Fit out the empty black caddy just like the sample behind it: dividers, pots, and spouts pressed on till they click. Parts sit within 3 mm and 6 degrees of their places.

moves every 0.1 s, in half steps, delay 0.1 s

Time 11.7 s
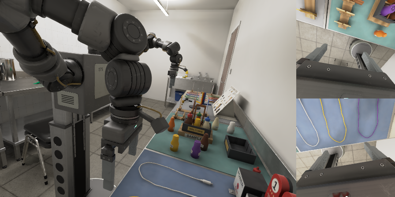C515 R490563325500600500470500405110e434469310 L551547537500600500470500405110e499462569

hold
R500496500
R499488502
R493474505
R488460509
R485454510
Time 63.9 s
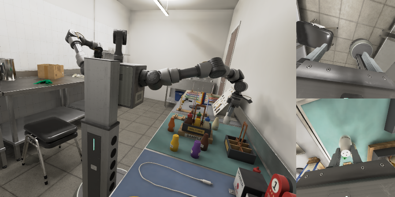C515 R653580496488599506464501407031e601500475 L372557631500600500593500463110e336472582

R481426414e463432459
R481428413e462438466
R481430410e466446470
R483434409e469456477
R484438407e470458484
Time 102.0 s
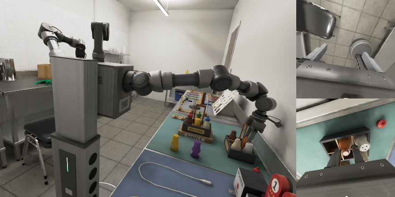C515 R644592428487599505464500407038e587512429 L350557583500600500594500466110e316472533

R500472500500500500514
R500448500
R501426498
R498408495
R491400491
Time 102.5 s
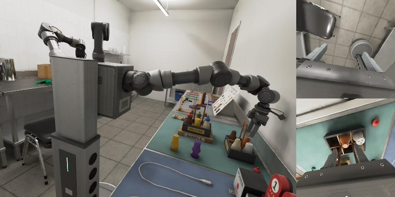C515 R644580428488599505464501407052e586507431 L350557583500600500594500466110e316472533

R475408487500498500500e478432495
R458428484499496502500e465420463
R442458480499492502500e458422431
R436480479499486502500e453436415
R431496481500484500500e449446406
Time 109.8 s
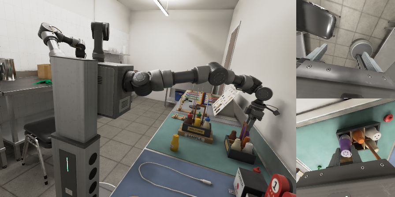C515 R649581441487599505464500407031e586508441 L350557583500600500594500466110e316472533

hold
R498498499
hold
hold
R498508499
R498518499
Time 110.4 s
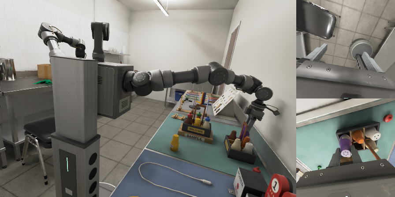C515 R648581441487599505464500407031e586507441 L350557583500600500594500466110e316471533

R498530499
R500536500501500498500
R500540500
R500540500
R498534499
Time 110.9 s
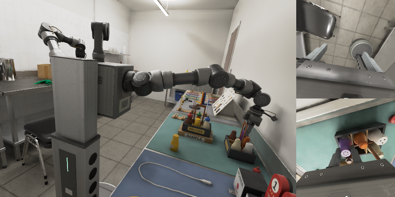C515 R648590441487599505464500407031e587511439 L350557583500600500594500466110e316471533

R500524500
hold
R500502500
hold
hold
R500500500500500500513
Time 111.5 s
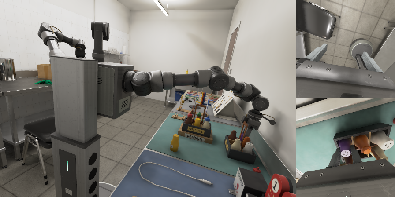C515 R648594441488599505464500407031e588513438 L350557583500600500594500466110e316471533

hold
hold
hold
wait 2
R498496499 L500496500
R498486499e500486500 L500488500e500488500
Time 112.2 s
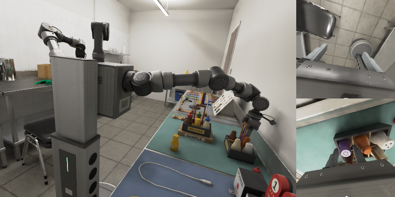C515 R648595441487599505464500407044e588513438 L350557583500600500594500466110e316471533

R500474500e499474502 L500474500e500474500
R500462500e501462503 L500462500e500462500
R500452500e499456502 L498452499e501456498
R500448500e499452502 L498448499e502454496
R500452500e499456502 L500454500e501456498
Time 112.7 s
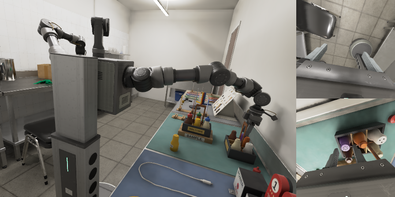C515 R648587441487599505464500407044e588506438 L350549583500600500594500466110e316464532

R498458499e499458502 L500458500e500458500
R499460502e500458500 L500460500e500458500
R500458500e500458500 L500460500e500458500
R500456500e499458502 L500458500e500458500
R498458499e500458500 L498458499e500458500
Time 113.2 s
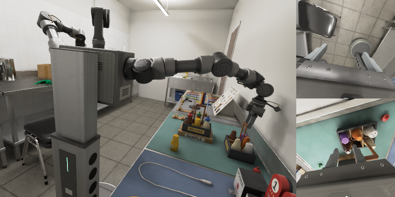C515 R648575441487599505464500407044e587494438 L350537583500600500594500466110e316453532

R498460499e500458500 L498460499e500458500
R500460500e500458500 L500460500e500458500
R500458500e499458502 L500458500e499460502
R500458500e499458502 L500458500e499460502
R500460500e500460500 L500460500e499460502
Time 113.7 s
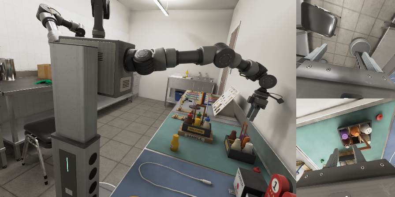C515 R648564441487599505464500407044e587483438 L350526583500600500594500466110e316442532

R498468499e500462500 L500468500e498462504
R500478500e501470498 L500478500e498470504
hold
R500498500 L500498500
R500498500
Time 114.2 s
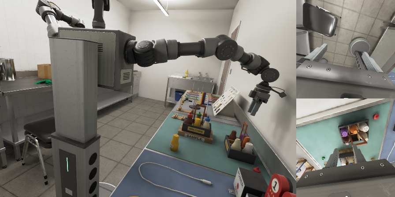C515 R648557441487599505464500407044e588475438 L350519583500600500594500466110e316434533

hold
hold
R489500499500500500508
R477502497
R461506492
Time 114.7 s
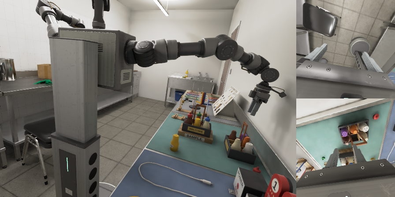C515 R647557441488599505464500407045e588475437 L350519583500600500594500466110e316434533

R449510488
R443512487e491502420
R447512489e491512425
R454512493e490512435
R455512494e486500442
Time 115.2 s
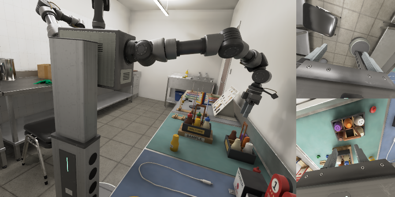C515 R635560438488599505464500407052e585473420 L350519583500600500594500466110e316434533

R455512496e483490448
R441512491499496502500e478478449
R419518486501490503500
R403524482502484505500
R395526479502480508500
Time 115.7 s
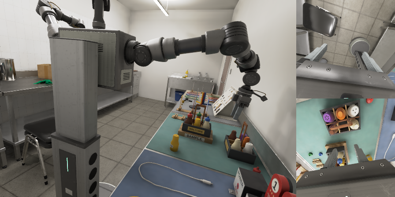C515 R621564436487599504468500405052e580470405 L350519583500600500594500466110e316434533

R392528480501476510500
R393528483503474511500
R393528483501474510500
R396528482501472510500
R396528482501472510500
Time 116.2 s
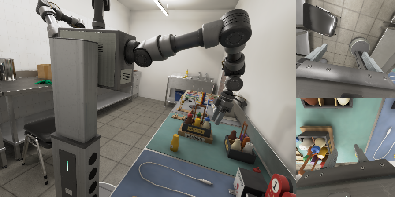C515 R593571431479598502488500401052e573464395 L350519583500600500594500466110e316434533

R396530482501472512500
R397530480500476509500
R397532480498478508500
R399532481499482506500
R402530483500490504500
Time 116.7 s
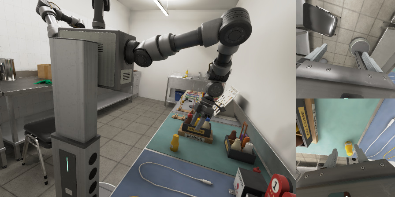C515 R565579426471596496512500401052e572463393 L350519583500600500594500466110e316434533

R413526485
R433520489
R456516492
R478516495
R494512499
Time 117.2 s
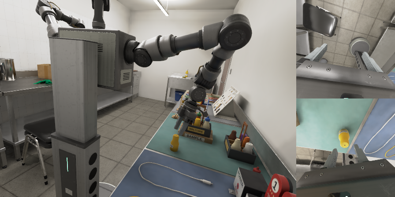C515 R546586423470595495516500401052e574467394 L350519583500600500594500466110e316434533

hold
R500500500
hold
hold
hold
hold
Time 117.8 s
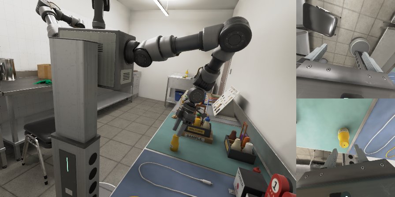C515 R545587423470595495516500401052e574469394 L350519583500600500594500466110e316434533

R502508501
R501518503
R501530503
R500538500
R501534498
R501524498
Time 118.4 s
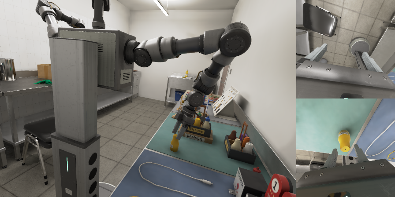C515 R545593423470595495516500401052e577473396 L350519583500600500594500466110e316434533

R500512500
hold
hold
R500498500500500500475
hold
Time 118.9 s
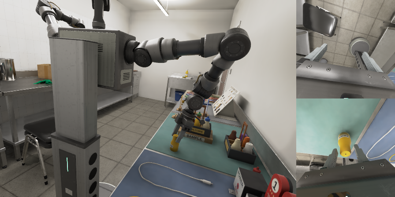C515 R545596423470595495516500401052e578476398 L350519583500600500594500466110e316434533

R500500500
hold
hold
hold
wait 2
R500490500500498500500
